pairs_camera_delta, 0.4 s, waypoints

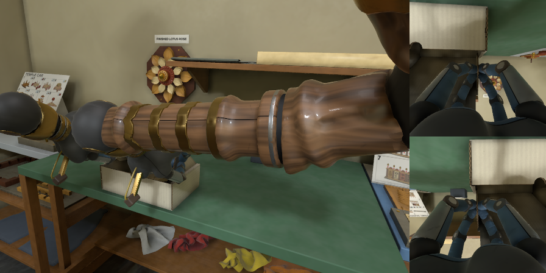R -70 60 647, 33 26 91, -47 -79 40, 8, tips 0 -16 176, 11 0 176, 1 11 177, -10 -3 177. L -265 31 727, 32 26 91, -80 59 11, 7, tips 0 14 177, 11 -1 176, 1 -13 176, -11 1 176. Base. Camera 360, 4 -96 -27

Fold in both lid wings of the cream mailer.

R: position x=+0 y=+4 z=+2 rotation rx=-1.0 ry=-0.1 rz=-0.2 grip=-8 thumb thumb_x=+0 thumb_y=+0 thumb_z=+0 index index_x=-1 index_y=+0 index_z=-1 middle middle_x=+0 middle_y=-1 middle_z=-1 ring ring_x=+1 ring_y=+1 ring_z=+0 | L: position x=+0 y=+3 z=+1 rotation rx=-0.8 ry=-0.1 rz=+0.8 grip=-2 index index_x=-1 index_y=+1 index_z=+0 middle middle_x=+0 middle_y=+1 middle_z=+0 ring ring_x=+1 ring_y=+0 ring_z=+0 | base forward=+0 left=+0 turn_left=+0.0
